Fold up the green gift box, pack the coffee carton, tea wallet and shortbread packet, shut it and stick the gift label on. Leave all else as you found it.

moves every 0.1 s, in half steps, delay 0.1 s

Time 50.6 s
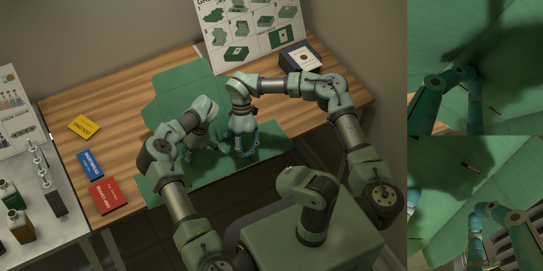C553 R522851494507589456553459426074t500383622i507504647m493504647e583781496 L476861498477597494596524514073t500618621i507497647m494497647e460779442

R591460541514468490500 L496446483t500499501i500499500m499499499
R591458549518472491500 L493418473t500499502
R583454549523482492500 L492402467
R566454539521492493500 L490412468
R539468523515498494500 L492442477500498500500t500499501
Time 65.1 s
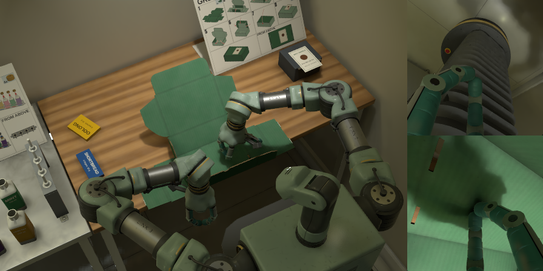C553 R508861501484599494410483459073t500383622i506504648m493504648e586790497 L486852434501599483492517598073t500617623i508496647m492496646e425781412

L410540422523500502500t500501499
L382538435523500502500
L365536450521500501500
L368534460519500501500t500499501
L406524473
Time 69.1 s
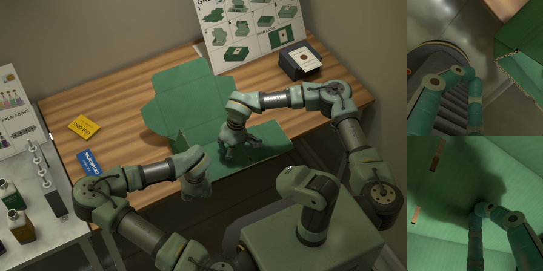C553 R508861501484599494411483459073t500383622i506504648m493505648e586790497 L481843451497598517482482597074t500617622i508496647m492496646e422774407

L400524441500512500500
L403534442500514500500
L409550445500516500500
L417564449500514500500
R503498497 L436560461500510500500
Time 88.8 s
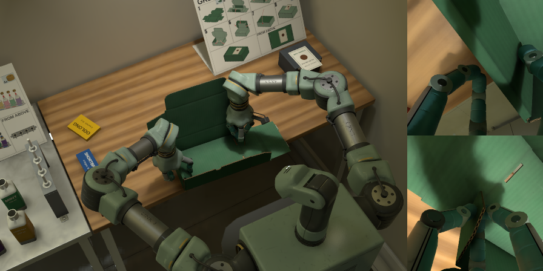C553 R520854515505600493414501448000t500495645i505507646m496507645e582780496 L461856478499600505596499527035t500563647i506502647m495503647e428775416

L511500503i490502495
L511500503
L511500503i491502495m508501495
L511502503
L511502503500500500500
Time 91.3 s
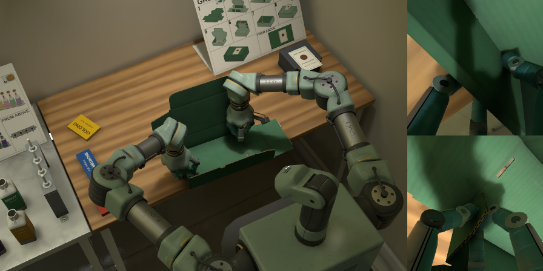C553 R520854515505600493414501449000t500494645i504507646m495506645e582780496 L468859481502600505597497524021t500543650i505503648m495504647e431778421

hold
hold
hold
hold
Lt500487494
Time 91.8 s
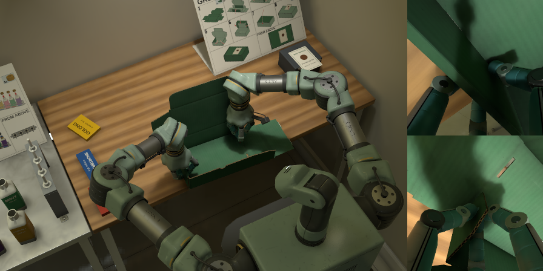C553 R520854515505600493414501449000t500494645i504507646m495506645e582780496 L468859481502600505597497524008t500524644i505502648m495504647e432778421

hold
hold
Lt500513501i498496498m504495498
Lt500529504i503493500m498492500
Lt500529503i502494499
L501498498t500530499
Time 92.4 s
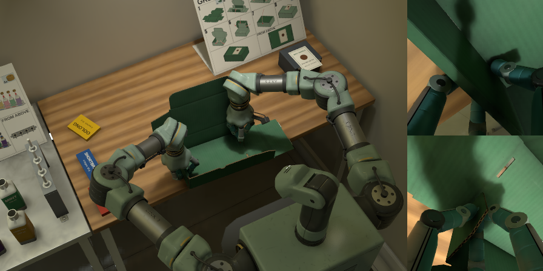C553 R520854515505600493414501449000t500494645i504507646m495506645e582780496 L468860481502600505597497524023t500544647i507497648m493499647e432778421

Lt500530495
Lt500529493
Lt500522493m501500499
Lt500516495
Lt500511497
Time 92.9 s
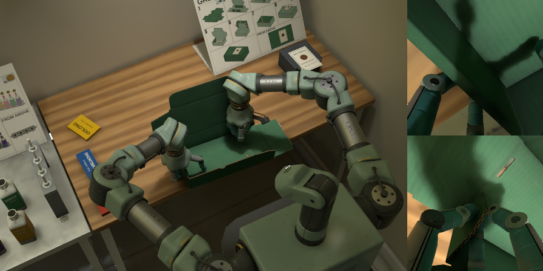C553 R520854515505600493414501449000t500494645i504507646m495506645e582780496 L468860481502600505597497524053t500586640i507496647m493496647e432778421

Lt500509497
Lt500509496
Lt500509495
Lt500508495
Lt500507496
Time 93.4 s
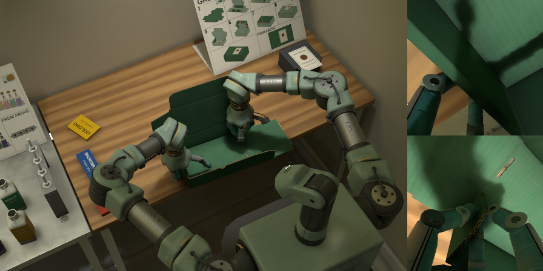C553 R520854515505600493414501449000t500494645i504507646m495506645e582780496 L468860481502600505597497524062t500601635i507496647m493496647e432778421

Rt500499497i503496501m498498502 Lt500507496
Rt500486500 Lt500506496
Rt500473507i503497501m499498501 Lt500507494
Rt500471507 Lt500507493
Rt500470504 Lt500506495
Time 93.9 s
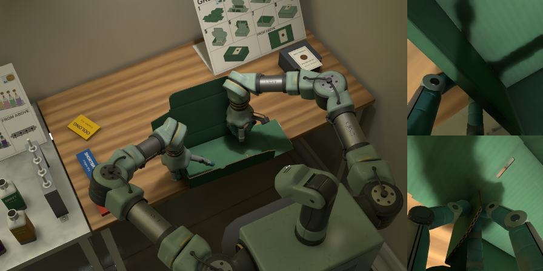C553 R520855515506600493414501448013t500474650i507504647m492504647e582780496 L468860481502600505597497524070t500613626i507496647m493496647e432778421

Rt500469500 Lt500504496
Rt500469497
Rt500470494
Rt500470490
Rt500471487
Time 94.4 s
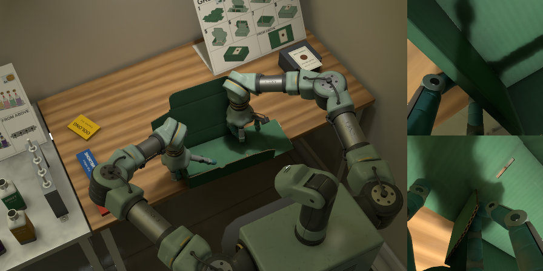C553 R520855515506600493414501448043t500429649i507504647m492504647e582780496 L468860481502600505597497524073t500617622i507496647m493496647e432778421

Rt500475486
Rt500482489
Rt500488492
Rt500491493
R503490497t500491492
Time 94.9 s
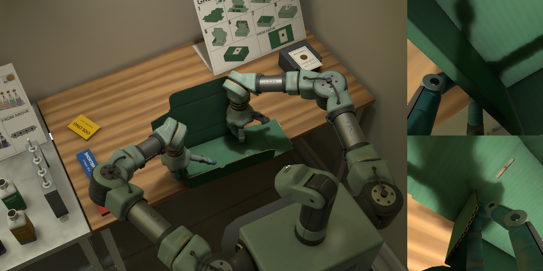C553 R520855515506600493414501448068t500392631i507504647m492504647e582780496 L468860481502600505597497524073t500617622i507496647m493496647e432778421

R507460488 L494498501502502491500
R513428478500496500500 L488496503506504482500
R528418466499478502500t500501500 L483492504509506477500
R547432457495458503500t500501501 L483484504509508477500
R564456452491440506500t500500499 L488474503505512486500
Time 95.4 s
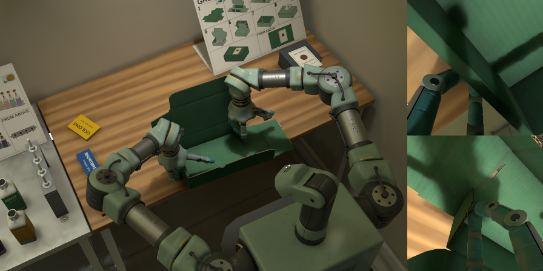C553 R523844511505600493418500443072t500385624i507504647m492504647e588772496 L466859482512599508597487521073t500617622i507496647m493496647e428781416

R572472452489430507500t500497498 L497462503503514495500
R575482454487424507500 L500456502500514502500
R575484456487422507500 L502454501499514504500
R575484454489420507500t500500499 L502454500500514506500
R574484452489422505500t500501500 L501454498500514506500
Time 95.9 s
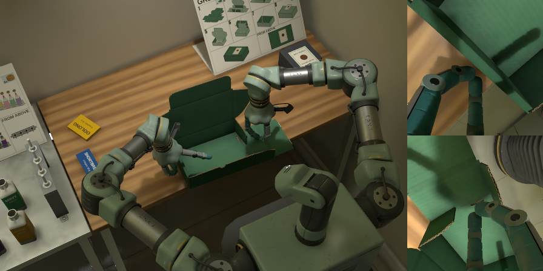C553 R537839501505599488458491409074t500383622i507504647m492504647e605768496 L465852483515599507598484511073t500617622i507496647m493496647e427776416

R574484452489422505500t500498499 L501454498500514506500
R572484452487422505500 L503456497500514506500
R573484454487420507500 L511460501500512506500
R575484454487420507500t500501500 L520466505500510506500
R574484452489422507500t500501501 L529478509498506507500
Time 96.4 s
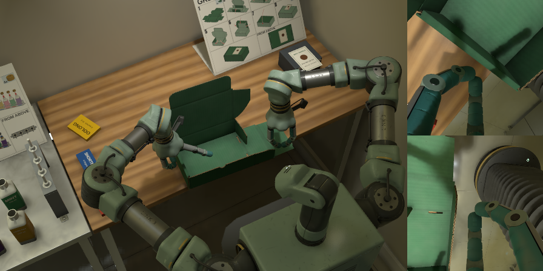C553 R553836491508598484516483403074t500383622i507504647m492504647e619765493 L466843483511599506599489502073t500617622i507496647m493496647e430769417

R569486455489426507500t500499499 L534490510500502506500
R549490467493448504500 L525506508500500506500
L513518503
L504526499
L500528498
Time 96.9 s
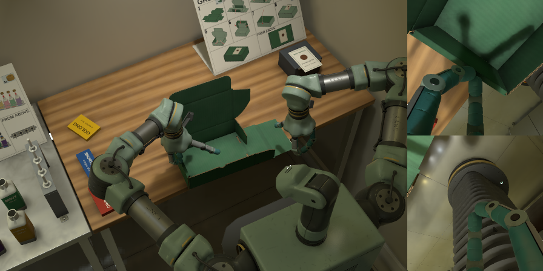C553 R564834485511598483553479418074t500383622i507504647m492504647e626763490 L471843485507600505600493500073t500617622i507496647m493497646e433769421

L499526496m501498501
Li499497501m501496502
L501524498i499495502m501494503
Li498493503m501492504
Li498492503m502490503
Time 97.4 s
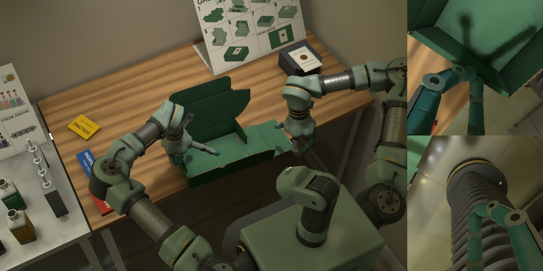C553 R564834484512598483553479418074t500383622i507504647m492504647e626763490 L470843485507600506600493500072t500617622i507497646m493498646e433769421

Li498491503m502489503
hold
hold
hold
hold
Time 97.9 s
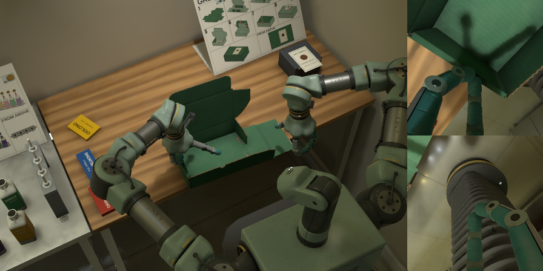C553 R565834484512598482553479418074t500383622i507504647m492504647e626763490 L471843485507600506600493500073t500617622i506495648m493495647e434769421

R494498501
hold
hold
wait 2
R498502533498476499500 L495504497
R497506567497454497500 L497480497498498500500
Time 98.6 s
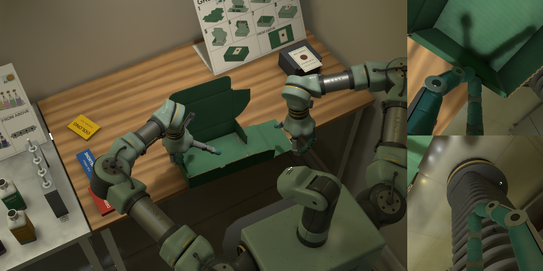C553 R564834485512598482554479418074t500383622i507504647m492504647e625763491 L471843485507600506600493500074t500617622i506495648m493495647e434769421

R482510589495442495500 L514466497495484512500
R462510586497444497500 L532456498492468525500i500506497m500507497
R440512571500452498500 L554460492489454538500i500508497m500509497
R438512549500464500500 L552470493491456537500
R455508526 L534484495494470524500m500501499
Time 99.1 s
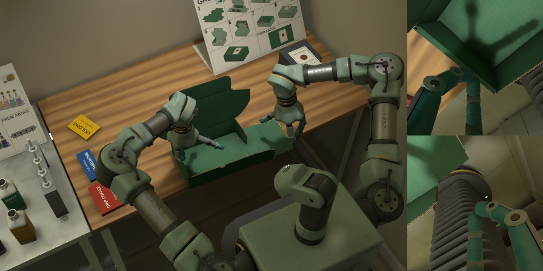C553 R557837502520597485579475445074t500383622i507504647m492504647e610761494 L476837485492600500598508518074t500617622i507496647m493496647e444760429

hold
hold
L499498496
Lm501500500
hold
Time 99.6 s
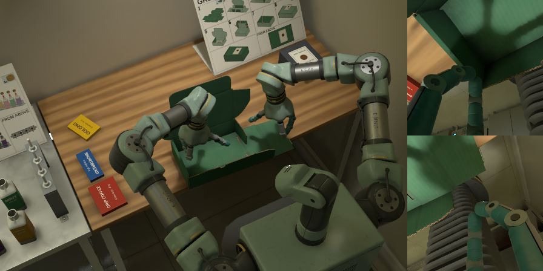C553 R553838505521597487583475449074t500383622i507504647m492504647e607762494 L479836484484599497595516527074t500617622i507496647m492496647e448758431

R500498498 L501496498500500502500
R494498501502498500500 L506494499501496506500
R490506502502496500500 L510504498502494508500
R490526502 L507548502
R494546500 L500596508
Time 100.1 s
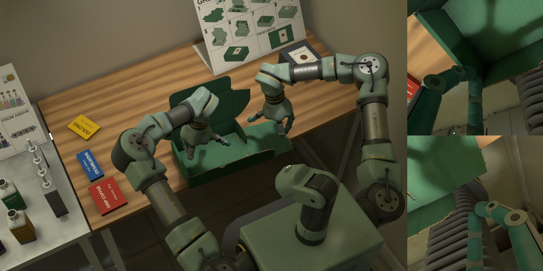C553 R552839505521597488583476450074t500383622i507504647m492504647e606762494 L480836484482598498594518530073t500617622i507496647m492496647e449758431

R496560499 L495630514
R497558497 L495624512
R497538497 L497584505
R499516496 L498538500
hold
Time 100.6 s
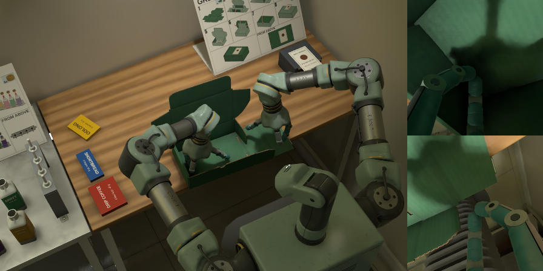C553 R551850505521597488583475451074t500383622i507504647m492504647e603769496 L479859487481598497593519530073t500617622i507496647m492496647e451773436

hold
hold
hold
hold
hold
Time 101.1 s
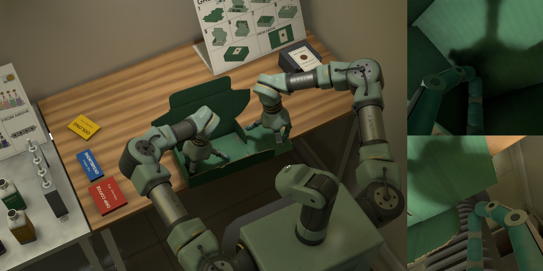C553 R551850505521597488583476451074t500383622i507504647m492504647e604769496 L479859487481598497593519530073t500617622i507496647m492496647e450774436

R503496495 L497498497
hold
hold
hold
R499498496 L501506498499500504500
R497498497 L504516499498498509500
